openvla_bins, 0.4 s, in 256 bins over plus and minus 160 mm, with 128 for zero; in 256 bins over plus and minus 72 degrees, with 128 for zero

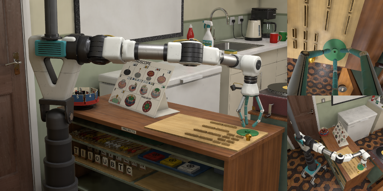R 494 136 2172, 0 97 25, 86 -13 50, 39, tips 0 -26 199, 23 13 199, -22 13 199. Base. Camera 1543, 0 -97 -25

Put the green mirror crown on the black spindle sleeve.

127 145 132 128 128 128 57 128 128 128 128 128 128 128 128 128 128 128 128
